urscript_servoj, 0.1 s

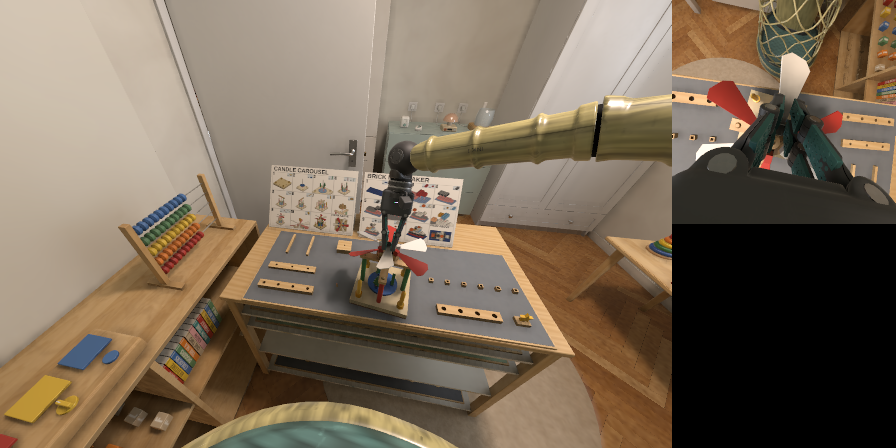R joints 124 21 56 100 142 80 59, 628 11 270, -42 0 -91, 3 100 -1, 11. Torso joints 589. Base. Camera 133 24 701, 76 22 -61, 28 -96 0
servoj([2.1588, 0.3637, 0.9848, 1.7405, 2.4845, 1.4003, 1.0332])
rq_move(230)
set_torso([0.589])
set_base([0.000, 0.000, 0.0000])

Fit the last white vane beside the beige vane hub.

servoj([2.1566, 0.3659, 0.9851, 1.7414, 2.4855, 1.3954, 1.0340])
rq_move(241)
set_base([0.000, 0.000, 0.0002])
